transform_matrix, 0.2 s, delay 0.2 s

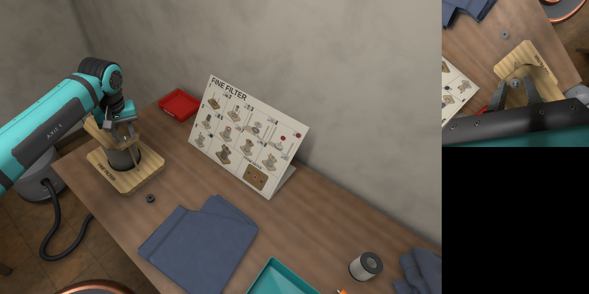R 600 109 1045, -1 0 -100, -80 60 0, 36. Base. Camera 281 -432 1654, 56 33 -76, 52 -85 1
matrix: -0.597 -0.802 -0.007 0.600 -0.802 0.597 -0.002 0.109 0.006 0.004 -1.000 1.045; gripper: 0.036
base: 0.000 0.000 0.000

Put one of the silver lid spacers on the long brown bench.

matrix: -0.597 -0.802 -0.003 0.600 -0.802 0.597 0.002 0.109 0.001 0.004 -1.000 1.043
